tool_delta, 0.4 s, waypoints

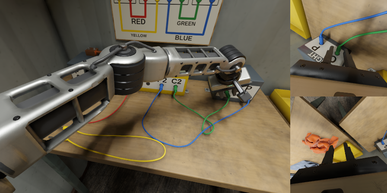R 466 211 41, 26 93 27, -72 0 69, 32. L 323 335 407, 47 83 31, -88 44 16, 32. Base. Head 18 41. Camera 395, 0 65 76, 100 0 0

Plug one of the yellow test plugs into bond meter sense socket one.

R500500500 L510550437490496485500 B500500500 E501500
